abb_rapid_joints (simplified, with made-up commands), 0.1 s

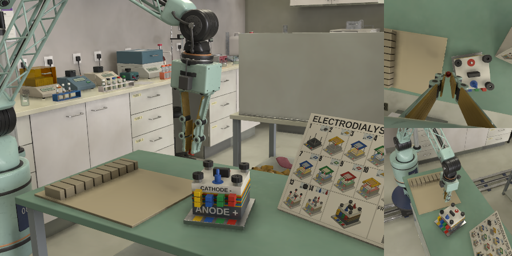R joints 16 34 85 0 66 -81, 802 -213 1043, -10 3 -99, 90 -42 -10, 16. Torso joints 36. Base. Camera 1005 -1465 1397, -15 96 -23, 99 15 -3
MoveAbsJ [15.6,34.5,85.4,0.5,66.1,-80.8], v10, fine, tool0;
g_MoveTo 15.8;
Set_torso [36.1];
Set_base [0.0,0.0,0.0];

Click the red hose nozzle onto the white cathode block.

MoveAbsJ [19.2,35.6,83.7,11.4,64.6,-91.9], v500, fine, tool0;
g_MoveTo 0.0;
Set_base [0.1,0.1,0.0];
